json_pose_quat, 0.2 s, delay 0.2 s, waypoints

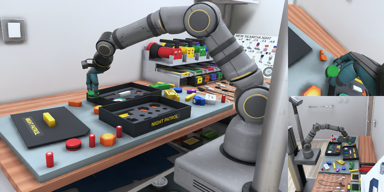R 583 186 85, 0 0 -100, 98 -20 0, 35, tips 13 16 105, 18 63 106, 3 63 105. Base. Camera -234 694 360, 70 -66 -29, -68 -73 4
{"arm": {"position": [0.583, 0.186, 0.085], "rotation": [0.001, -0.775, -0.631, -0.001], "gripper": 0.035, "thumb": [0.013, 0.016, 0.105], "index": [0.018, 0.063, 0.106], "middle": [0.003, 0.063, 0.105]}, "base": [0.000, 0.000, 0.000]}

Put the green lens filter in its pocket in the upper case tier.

{"arm": {"position": [0.564, 0.060, 0.088], "rotation": [0.000, -0.810, -0.587, 0.001], "gripper": 0.020, "thumb": [0.014, 0.028, 0.103], "index": [0.017, 0.054, 0.104], "middle": [0.003, 0.057, 0.104]}}
